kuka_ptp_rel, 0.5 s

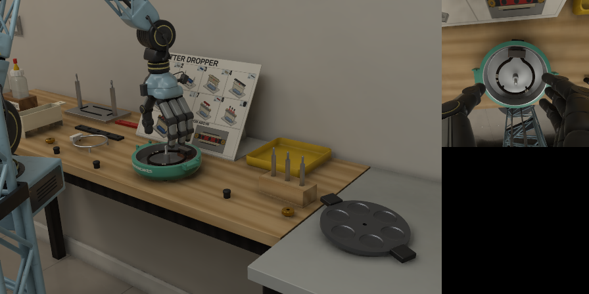R joints 5 20 -28 124 13 39 80, 503 -256 116, -1 -2 -100, -54 -84 2, 122, tips 0 -73 176, 30 61 178, 0 72 178, -30 65 178. Torso joints 489. Camera -886 -757 636, 91 22 -36, 22 -97 -3

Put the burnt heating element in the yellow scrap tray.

PTP_REL {A1 1.26, A2 2.60, A3 0.88, A4 -1.05, A5 1.22, A6 0.58, A7 -1.20}
GRIP(121.9)
